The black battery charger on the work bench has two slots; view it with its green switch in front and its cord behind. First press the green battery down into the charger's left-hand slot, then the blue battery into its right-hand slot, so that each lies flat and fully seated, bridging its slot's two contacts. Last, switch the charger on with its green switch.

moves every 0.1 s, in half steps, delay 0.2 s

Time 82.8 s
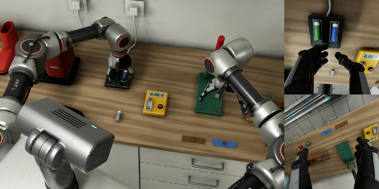C551 R571760452500600500413500550126t500425645i523574647m500574647r477574647e593712370 L477806515500600501599501485017t500518645i523483647m500483647r477483647e406730476

L500520497
L498516499
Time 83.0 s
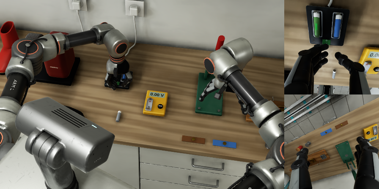C551 R571760452500600500413500550126t500425645i523574647m500574647r477574647e593712370 L476809514499600500599501485017t500518645i523483647m500483647r477483647e405732476

L498514499
hold
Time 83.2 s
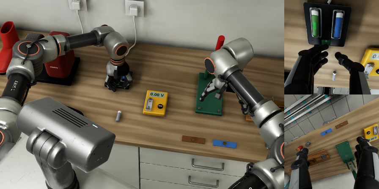C551 R571760452500600500413500550126t500425645i523574647m500574647r477574647e593712370 L476811514500600500599501485017t500518645i523483646m500483647r477483647e406733476

hold
hold
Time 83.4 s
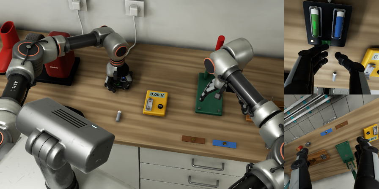C551 R571760452500600500413500550126t500425645i523574647m500574647r477574647e593712370 L476811514500600501599501485017t500518645i523485645m500483647r477483647e406733476

L502492501t500506500i500492502m500495500r500495500
L502470501t500512500i500484502m500489500r500489500
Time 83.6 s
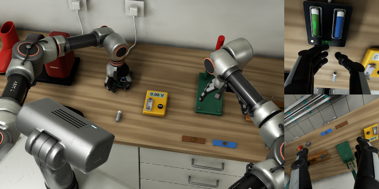C551 R571760452500600500413500550126t500425645i523574647m500574647r477574647e593712370 L476811514499600501599501485017t500518645i523484645m500483647r477483647e405733476

L499436502498500499500t500516500i500481501m500484500r500484500
L498412499t500518500i500483500m500482500r500482500
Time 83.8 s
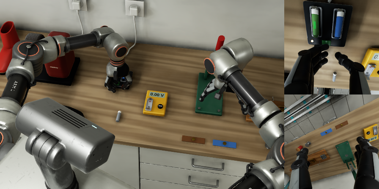C551 R571760452500600500413500550126t500425645i523574647m500574647r477574647e593712370 L476810514499600500599501485022t500520645i523480647m500481647r477481647e405731476

L498400499t500519500i500484500m500482500r500481500
L500404500t500520500i500483500m500481500r500481500
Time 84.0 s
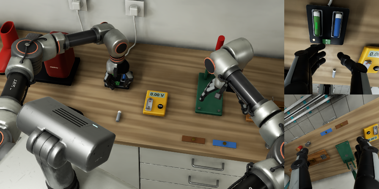C551 R571760452500600500413500550126t500425645i523574647m500574647r477574647e593712370 L476802514500600500599500485041t500530645i523469647m500471647r477471647e403727476

L502418501t500520499i500482499m500481499r500481499
L502436501t500518500i500482499m500481499r500482499
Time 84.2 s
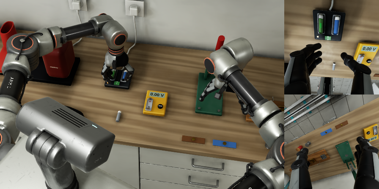C551 R571760452500600500413500550126t500425645i523574647m500574647r477574647e593712370 L476791514500600500599500485062t500540645i523459647m500460647r477460647e403722476

L500456500t500519500i500482500m500485500r500485500
L500474500t500521500i500483500m500482500r500482500
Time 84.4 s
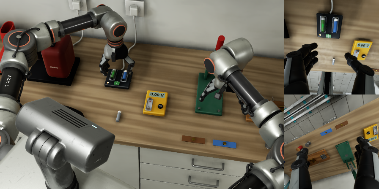C551 R571760452500600500413500550126t500425645i523574647m500574647r477574647e593712370 L476783514500600500599500485085t500551645i523448647m500448647r477448647e402719476

L500488500t500517499i500491500m500489500r500489500
Lt500510500i500493500m500493500r500493500
